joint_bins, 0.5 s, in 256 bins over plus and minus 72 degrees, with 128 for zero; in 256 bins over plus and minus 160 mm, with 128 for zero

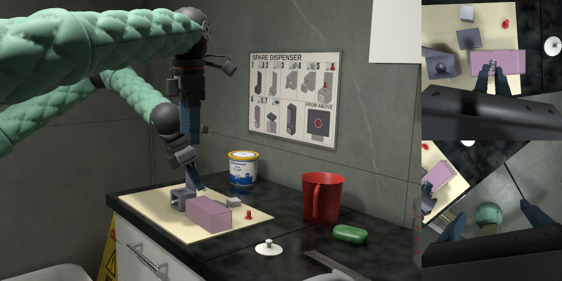R joints 136 44 -111 100 -57 97 -128, 705 -228 310, 0 0 -100, 0 -100 0, 110. L joints 124 29 -113 110 -89 71 84, 770 25 116, 41 3 -91, 9 -100 0, 14. Torso joints 476. Base. Camera 569 -1074 465, 21 96 -20, 98 -21 0

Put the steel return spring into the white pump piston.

128 128 128 128 128 128 128 255 136 130 117 157 87 137 174 23 129 128 128 128
